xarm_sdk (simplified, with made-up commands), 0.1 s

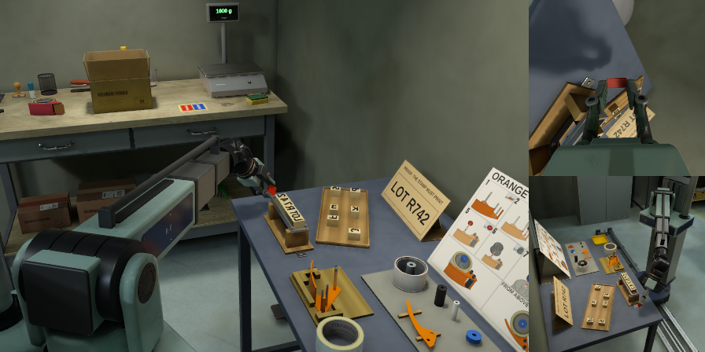R 771 399 75, 68 4 -73, 66 39 64, 32. Base. Camera -143 -576 773, 61 66 -44, 74 -68 0
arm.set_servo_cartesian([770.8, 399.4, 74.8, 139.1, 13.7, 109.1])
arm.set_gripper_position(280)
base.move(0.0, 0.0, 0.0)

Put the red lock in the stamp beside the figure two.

arm.set_servo_cartesian([769.6, 393.5, 84.5, 144.4, -3.3, 81.8])
arm.set_gripper_position(0)
base.move(-0.1, -0.2, 0.0)
